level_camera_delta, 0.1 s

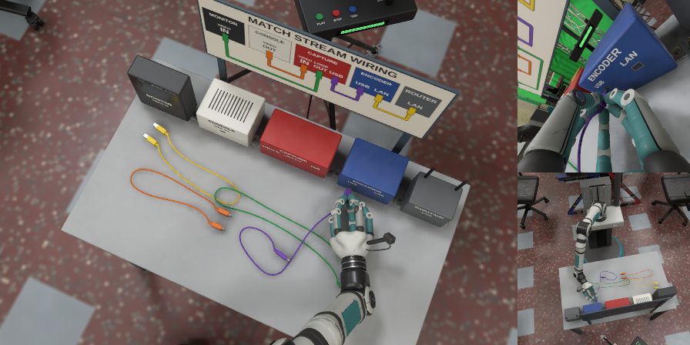R 225 1350 342, 0 16 99, -31 94 -16, 15, tips 0 -15 147, 14 -5 146, 9 12 146, -9 13 147, -14 -6 147. Base. Camera 1403, 0 95 30, 100 0 0

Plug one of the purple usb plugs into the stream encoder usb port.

R502500503500500499498t500500500i500500500m500500500r497491497l506511495 B500500500
